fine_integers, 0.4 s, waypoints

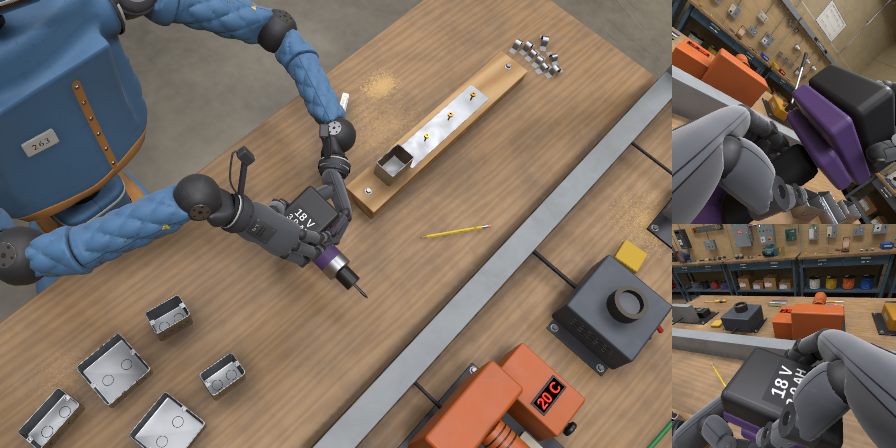R 618 176 287, -2 66 -75, 100 -1 -4, 72, tips 17 3 124, 28 91 125, 6 91 125, -17 91 121. L 611 200 198, 0 -98 -18, -100 -1 0, 33, tips 19 -18 124, 25 -69 125, 6 -68 125, -14 -67 121. Camera 919 -195 1295, -23 37 -90, 71 69 10
61836,17553,28652,-18185,-17658,-6394,7186,1668,280,12407,2761,9114,12484,560,9119,12451,-1652,9075,12093,61121,19970,19811,13440,-13355,11217,3332,1908,-1835,12374,2548,-6858,12476,560,-6777,12472,-1438,-6698,12064

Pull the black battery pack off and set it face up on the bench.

61826,16991,30052,-18179,-17669,-6399,5696,1961,4453,11806,2562,6415,12286,560,7630,12251,-1651,8368,12096,61127,20004,20211,13424,-13490,11284,1869,2513,-6206,10677,2344,-4516,11595,560,-5571,11975,-1363,-6296,11927
